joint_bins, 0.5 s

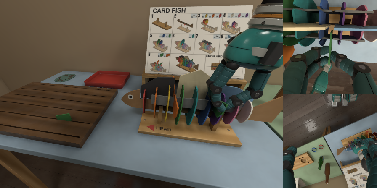R joints -18 147 61 98 -37 97 139, 316 -196 485, 0 0 -100, 0 100 0, 126, tips 0 -75 146, 12 74 147, -12 74 147. L joints 89 24 -74 78 -95 92 3, 459 -3 129, -4 9 -100, 36 -93 -9, 0, tips 0 8 145, 12 -7 146, -12 -7 146. Torso joints 487. Base. Head 32 32. Camera 184 47 284, 72 44 -53, 52 -85 0

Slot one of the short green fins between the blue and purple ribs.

128 128 128 128 128 128 128 255 128 128 128 128 128 128 128 128 128 128 128 128 128 128 128 128 14 128 140 132 128 118 131 128 117 131 128 128 128 128 128 128
